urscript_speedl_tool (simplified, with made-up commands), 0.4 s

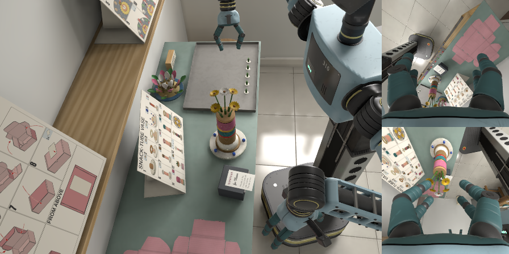R 31 884 995, -2 89 -46, 100 2 0, 50, tips 19 -33 131, 19 33 131, -19 33 131, -19 -33 131. L 138 817 256, 0 100 0, -89 0 -46, 112, tips 19 66 131, 19 -66 131, -19 -66 131, -19 66 131. Base. Camera 1362, -11 81 57, 99 14 0

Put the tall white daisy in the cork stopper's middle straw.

right: speedl(in_tool([0.104, 0.121, -0.035, 0.00, 0.00, 0.00]), a=5)
right: rq_move(141)
right: set_thumb([0.000, 0.000, 0.000])
right: set_index([0.000, 0.000, 0.000])
right: set_middle([0.000, 0.000, 0.000])
right: set_ring([0.000, 0.000, 0.000])
left: speedl(in_tool([0.000, 0.000, 0.000, 0.00, 0.00, 0.00]), a=5)
left: rq_move(0)
left: set_thumb([0.000, 0.000, 0.000])
left: set_index([0.000, 0.000, 0.000])
left: set_middle([0.000, 0.000, 0.000])
left: set_ring([0.000, 0.000, 0.000])
set_base([0.000, 0.000, 0.000])
